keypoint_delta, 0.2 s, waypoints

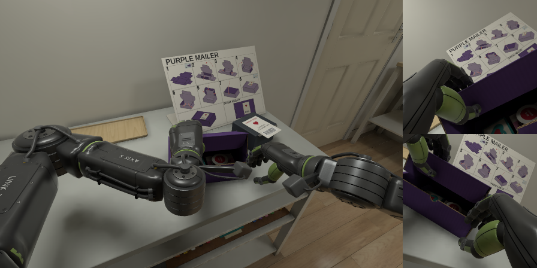R 137 377 330, -34 90 26, -26 -36 90, 26, tips 15 26 124, 21 67 125, 4 67 125, -13 68 122, -28 70 109. L -14 330 399, 5 74 67, 10 67 -74, 27, tips 14 -25 125, 22 -67 126, 4 -67 126, -12 -72 121, -28 -79 109. Base. Head 13 37. Camera 463, 0 61 79, 100 0 0

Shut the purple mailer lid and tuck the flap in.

R520465502491499479493506482t500500500i500500500m500500500r500500500l500500500 L500507500500499495503524476t501497500i500504500m500503499r500500499l500500500 B500500500 E500500
